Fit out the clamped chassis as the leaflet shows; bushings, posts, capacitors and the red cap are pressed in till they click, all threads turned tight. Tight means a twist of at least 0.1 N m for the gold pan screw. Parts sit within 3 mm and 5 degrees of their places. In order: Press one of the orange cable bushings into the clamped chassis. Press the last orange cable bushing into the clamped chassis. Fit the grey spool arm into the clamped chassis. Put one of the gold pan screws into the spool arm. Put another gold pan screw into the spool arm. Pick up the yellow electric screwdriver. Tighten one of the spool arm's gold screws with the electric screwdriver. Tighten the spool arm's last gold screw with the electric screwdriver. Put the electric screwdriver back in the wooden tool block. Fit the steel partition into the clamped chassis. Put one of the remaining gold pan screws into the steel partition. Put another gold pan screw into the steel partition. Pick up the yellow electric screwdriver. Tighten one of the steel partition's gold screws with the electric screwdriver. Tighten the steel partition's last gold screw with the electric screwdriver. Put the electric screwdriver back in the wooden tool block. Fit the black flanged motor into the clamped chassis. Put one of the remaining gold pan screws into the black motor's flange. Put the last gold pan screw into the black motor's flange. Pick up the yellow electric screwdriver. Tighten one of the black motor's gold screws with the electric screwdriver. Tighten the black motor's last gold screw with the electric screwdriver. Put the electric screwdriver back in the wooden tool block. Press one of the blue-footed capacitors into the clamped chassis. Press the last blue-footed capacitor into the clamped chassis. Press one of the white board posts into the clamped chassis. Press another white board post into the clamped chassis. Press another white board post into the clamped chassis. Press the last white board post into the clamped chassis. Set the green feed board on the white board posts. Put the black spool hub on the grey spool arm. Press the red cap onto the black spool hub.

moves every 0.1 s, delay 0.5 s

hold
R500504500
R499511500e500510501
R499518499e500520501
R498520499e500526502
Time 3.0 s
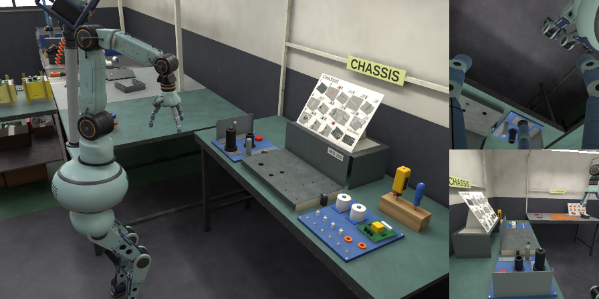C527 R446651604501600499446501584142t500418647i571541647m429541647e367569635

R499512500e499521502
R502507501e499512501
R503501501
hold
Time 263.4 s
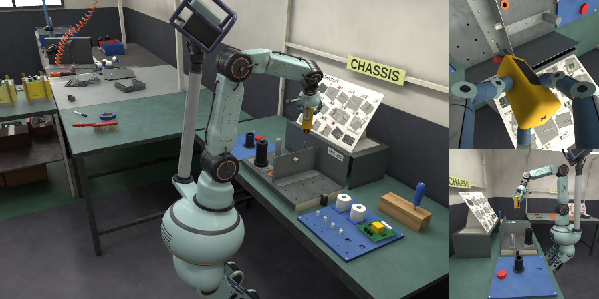C527 R590650633514587548524450583040t500475644i526515646m476514646e507578561

R467537519500493501500
R475539515501494501500
R482540510501495500500
R491533506500497500500
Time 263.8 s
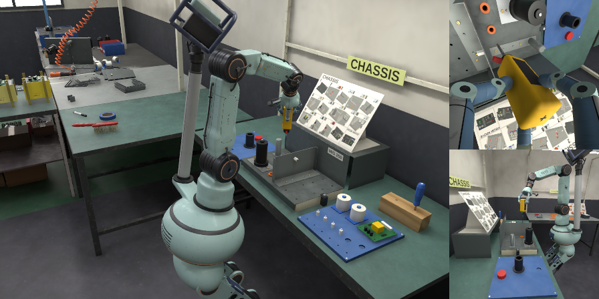C527 R570657644508587549513450586040t500475644i526515646m476514645e504578557

R497523502t500534479i450475455
R500513500
hold
hold
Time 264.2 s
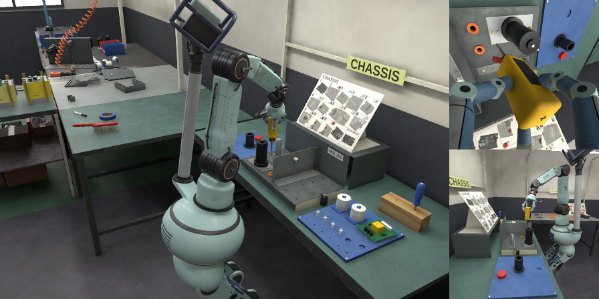C527 R558674651503587550505450586040t500475644i526515646m476514645e508579560

hold
R500502499
R499505499
R499507499t500534480i449475454
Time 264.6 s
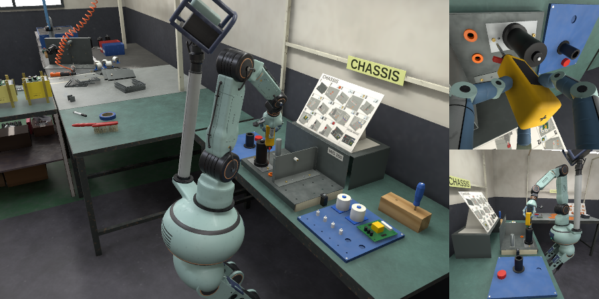C527 R558681651502587550504450587040t500475644i526515646m476514645e511579563

R500507499
R500505499499500500500
R500504499
R500505499
R500506499
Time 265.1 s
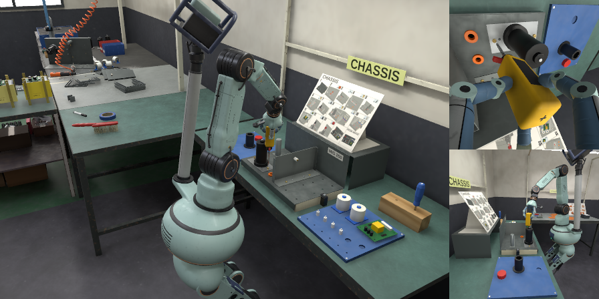C527 R557683651502587550504450587040t500475644i526515646m476514645e511579564

R499505499
R499506500t500532481i450474456m549478456
R500506501i450474457
R500506501i451475458
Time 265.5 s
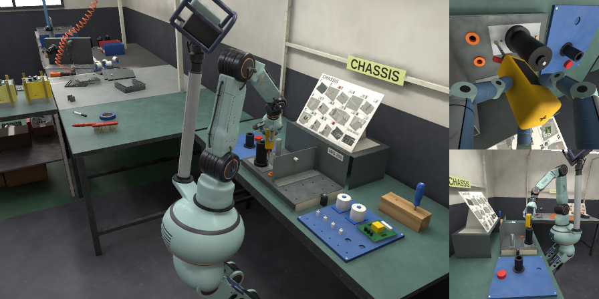C527 R558685651502587549504451587040t500475645i526515646m476514645e512579565

hold
R500506500
Ri449474456
R500506500
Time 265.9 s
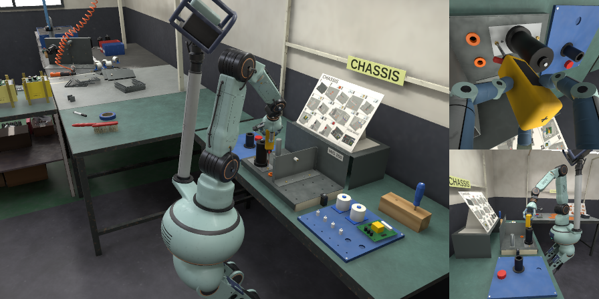C527 R558686651503587550504450587040t500476644i526516646m476515645e513579565

hold
Rt501530482i450475457m548477457
hold
R500506500
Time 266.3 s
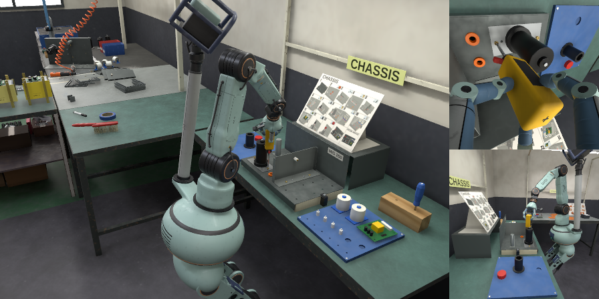C527 R558686651502587550504450587040t500477644i527516646m477516645e513580566

hold
hold
Rt501530483m548476456
hold
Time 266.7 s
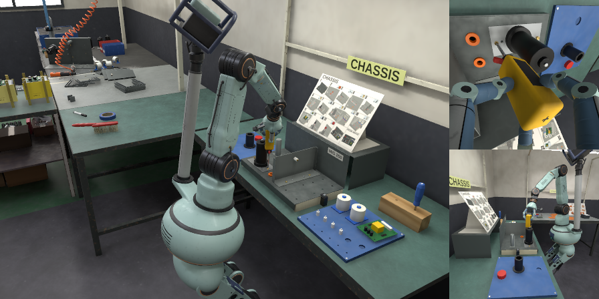C527 R558686651502587550504450587040t500477644i527516646m477516645e513580566

R499506500
Ri449475456
hold
Rt501529484i449475457
